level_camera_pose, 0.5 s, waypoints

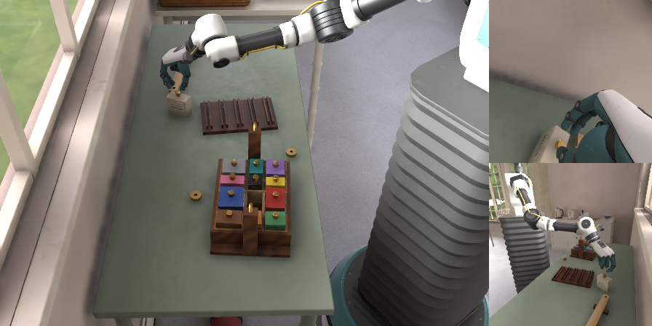R -195 919 1263, -4 100 1, -92 -4 38, 21, tips 15 29 124, 24 65 125, 6 65 125, -10 40 66, -21 39 59. Base. Camera 1030, 0 70 71, 100 0 0
R451730566496600501408496538021t500500500i500500500m500500500r500500500l500500500 B500500500

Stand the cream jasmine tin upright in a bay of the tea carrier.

R451732568496600502408495539021l500501499
